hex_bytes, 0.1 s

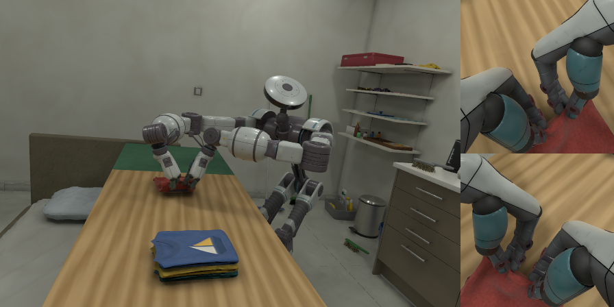R -208 479 1377, -1 77 64, 53 54 -65, 2, tips 21 44 154, 29 65 155, 6 67 155. L -150 481 1401, -43 77 47, -6 -55 84, 0, tips 21 -47 153, 30 -64 155, 5 -64 154. Base. Camera 551, 3 22 97, 99 -11 0

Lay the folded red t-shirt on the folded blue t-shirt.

800800800800800800FFF800800800800800800800800800800800800800800800C377FF8AA8167F37718108057AC80F800800800
